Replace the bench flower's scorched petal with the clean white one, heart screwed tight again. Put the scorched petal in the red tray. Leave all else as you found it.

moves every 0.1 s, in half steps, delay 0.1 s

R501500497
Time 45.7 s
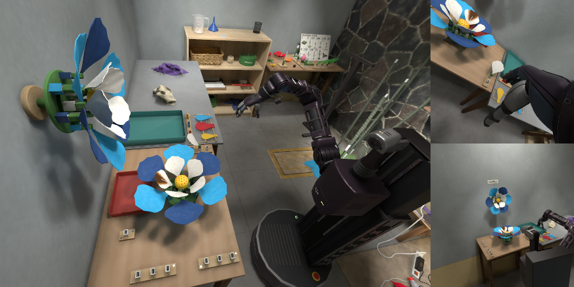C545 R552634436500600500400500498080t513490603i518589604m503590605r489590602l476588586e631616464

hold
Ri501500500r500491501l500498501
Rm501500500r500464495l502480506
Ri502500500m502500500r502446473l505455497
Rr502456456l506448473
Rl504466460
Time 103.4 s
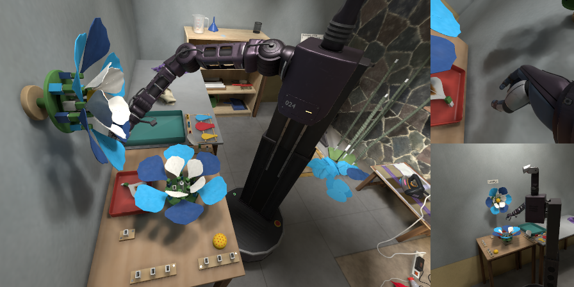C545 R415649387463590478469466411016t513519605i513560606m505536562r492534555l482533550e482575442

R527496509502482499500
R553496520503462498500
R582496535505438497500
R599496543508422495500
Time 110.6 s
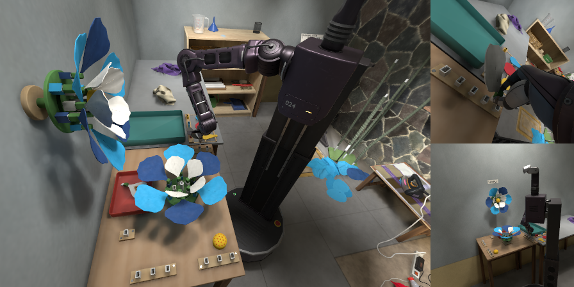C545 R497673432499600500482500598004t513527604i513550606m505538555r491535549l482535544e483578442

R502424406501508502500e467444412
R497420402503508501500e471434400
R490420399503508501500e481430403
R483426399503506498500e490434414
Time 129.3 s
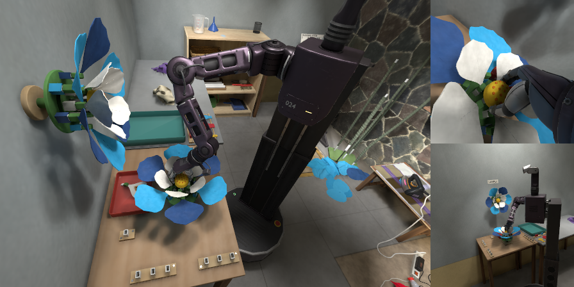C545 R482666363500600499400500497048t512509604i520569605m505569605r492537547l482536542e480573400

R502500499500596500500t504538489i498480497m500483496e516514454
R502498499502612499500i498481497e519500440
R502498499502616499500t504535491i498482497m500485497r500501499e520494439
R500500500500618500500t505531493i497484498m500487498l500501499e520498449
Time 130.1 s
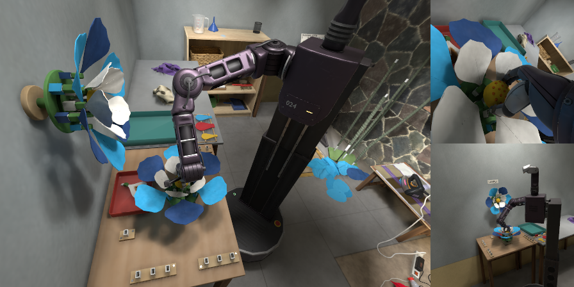C545 R482666363500600500476500597047t512509604i520569605m505568605r492537547l481536543e486575385

R497500499498616501500t503514499
R498500501498616501500t504520497i499490499m500492498l501499501
R498500501500618500500t504530494i499484498m500487497r500499501
R498500501500618500500t505539488i498479496m500482495e484510546
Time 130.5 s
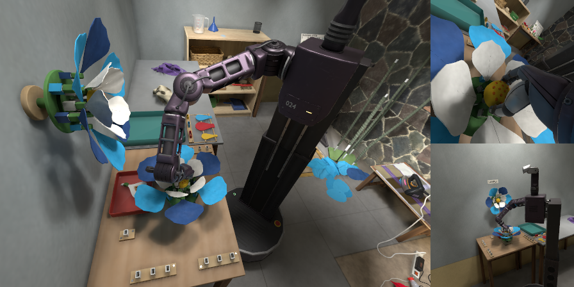C545 R482666362500600500552500585048t512509604i519570605m505569606r492537547l481535543e486578387

R497500502500618500500
R498500504501618502500t505537489r500500499
R499500506500616500500t505533491i499481497m500485496l500501499
R499500506498616501500t504528494i499484498m501487498
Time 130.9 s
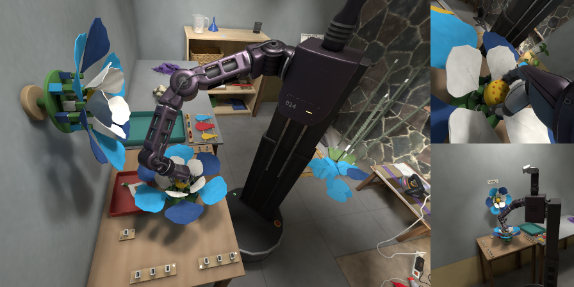C545 R482666362500600500599500512046t512510604i519569605m505568605r492536547l482535543e481579402

R499500506498616501500t503522496i499487498m501491498
R500500504500618500500t503516498i498490499m501493499r499501500
R500500504500618500500t503512499i498492499m500494499
R500500504500618500500t503511499m500495499
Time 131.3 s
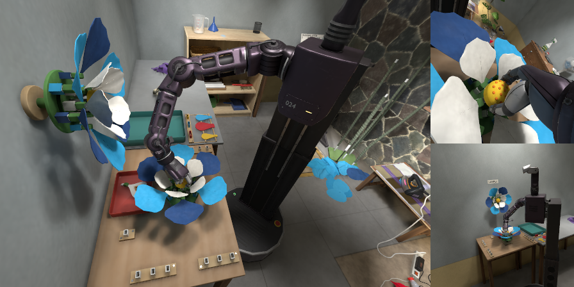C545 R481666362500600500578500437047t513510604i520570605m505569605r491536547l482535542e478576420

R502500503500616500500t503515498i499490499m500493499
R504500502500616500500t502524496i499486499m501489498r500500501l500499501
R503498501498618501500t503535491i499480497m500484496e493462485
R503498501498618501500t504538488i498479496m500482495e499494498
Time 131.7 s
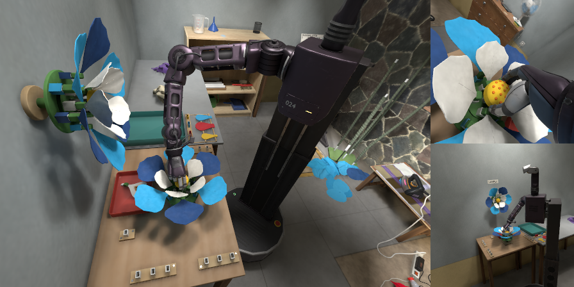C545 R481667362501600500520500402047t513509604i520570605m505569605r491537547l482535543e478571425

R504500502501616502500m500485496e505530516
R504500502503618501500t505536490i498483497m500487497r500500499e511556517
R504500502502618499500t505532492i498484497m500488497l500501499
R504500502502616499500t504526495i499487498m501491498
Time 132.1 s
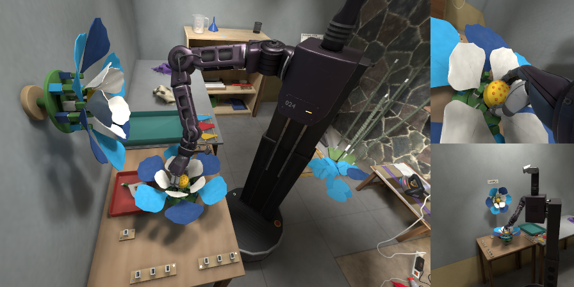C545 R481667363500600499435500424046t512509604i520569605m505568605r491536547l481535543e479577425

R503500501500614500500t503519497i499490499m501493499e508540442
R504500500503608501500t502515498i499492499m501495499e509532432
R506502498502600499500t502512499i498493500m500497500e506496401
R503500498503584501500t501506500i499496500m500498500e504466391
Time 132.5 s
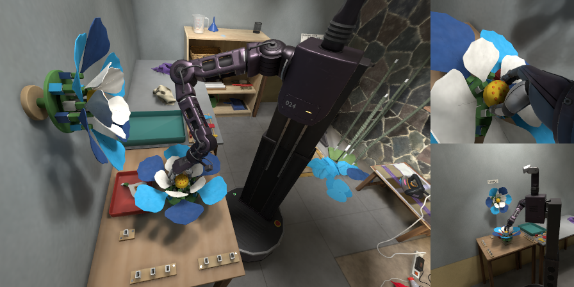C545 R481667363501600499402500481047t513509604i520569605m505568605r491536547l481535542e480582416

R502498499501564502500t500499500i500499500m500499500e505462409
R500498500501540502500t500498500i500501500m500501500e506478446
Rt501496500i500504500m500503500
Rt501491500i500508500m500508500r500500501l500499502
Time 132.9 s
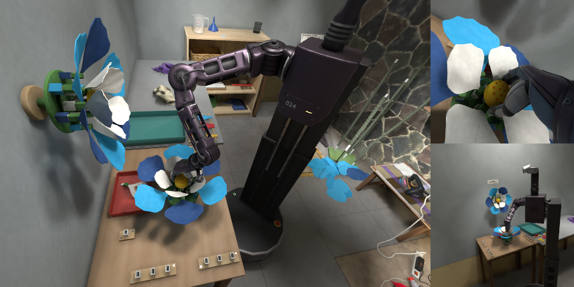C545 R482667363500600499404500529051t511507604i520571605m505571606r491536547l481535542e481577399

Rt502493500i500506500m500507500r500497503
Rt501497500i500501500m500503500r500499504l501498504
R502498499501496502500t500501500r500498504l501498505
R503498498500478500500t500503500r500499505l501499504
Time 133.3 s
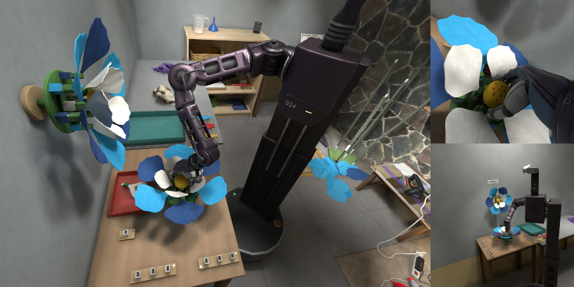C545 R482667363500600499404500529064t513500604i520577605m505577606r491535550l481534546e481577399

R503498498500452500500r500499504
R503498501500420500500r500501503l501500501e487492554
R504498502500396500500r500500502l500500501e486502592
R504500502500384500500r500500501e491512622
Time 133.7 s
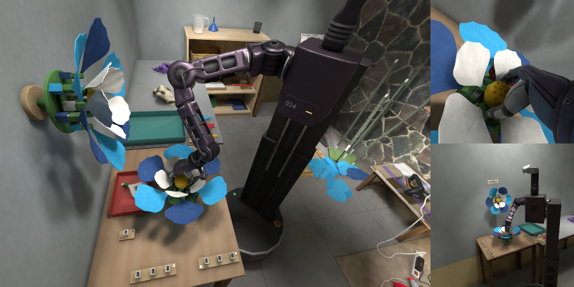C545 R482667362500600500401500490060t513503604i520576605m505576606r491534555l482533549e479576408

R501498502498380501500l500500501e499512629
R499498503498382501500
R500498500498382501500
R502498499498380501500
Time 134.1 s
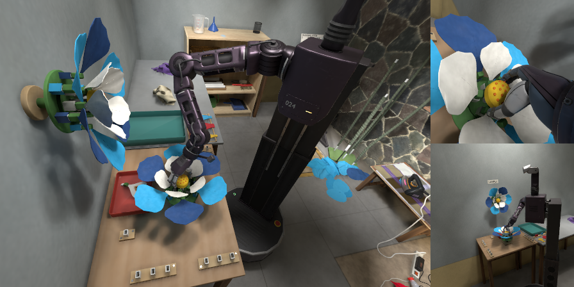C545 R482667363500600500431500428060t513503604i520576605m505576606r491534555l482533550e479576425

R500498500498380501500
R500498500499380498500
R499498498499380498500e493486452
R501496497500382500500e498510456
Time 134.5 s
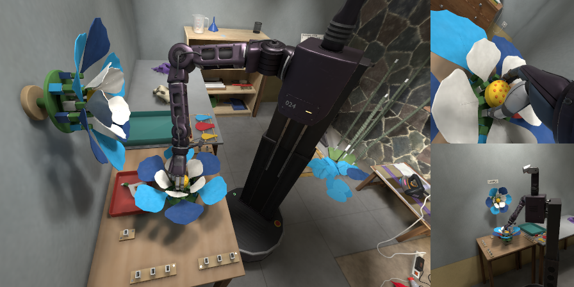C545 R482667363500600499507499400060t513503604i520576605m505576606r491534555l482533550e478570426

R500498500501380502500e504532462
R501500502503382501500e508542450
R502502503503382501500
R503500501502382499500
